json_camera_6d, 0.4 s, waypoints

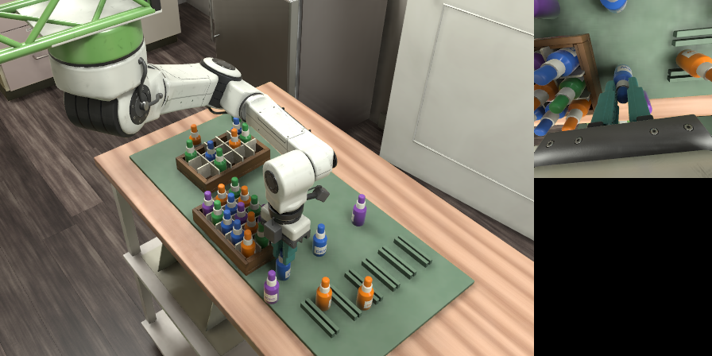R 36 160 1172, 0 74 67, 69 49 -53, 18. Base. Camera 992, 0 -74 -67
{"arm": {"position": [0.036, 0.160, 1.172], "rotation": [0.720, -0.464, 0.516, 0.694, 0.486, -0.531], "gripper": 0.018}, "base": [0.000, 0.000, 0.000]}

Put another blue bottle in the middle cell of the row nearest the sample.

{"arm": {"position": [0.035, 0.111, 1.133], "rotation": [0.601, -0.535, 0.594, 0.799, 0.405, -0.444], "gripper": 0.000}, "base": [0.000, 0.000, 0.000]}
